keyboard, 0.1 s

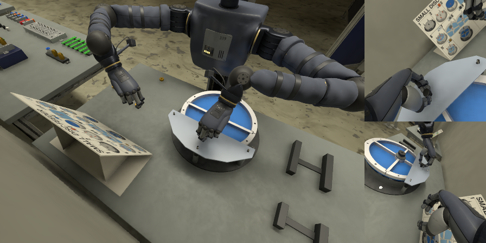R -177 468 450, 0 100 1, 70 1 -72, 29, tips 15 25 124, 24 69 125, 6 69 126, -10 40 66, -21 39 59. L 91 500 322, -3 100 -3, 68 5 73, 13, tips 14 -33 124, 24 -61 126, 5 -60 125, -10 -43 56, -22 -42 51. Base. Camera 641, 1 80 60, 100 -1 0

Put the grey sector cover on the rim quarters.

R> x1 L> w1 x13
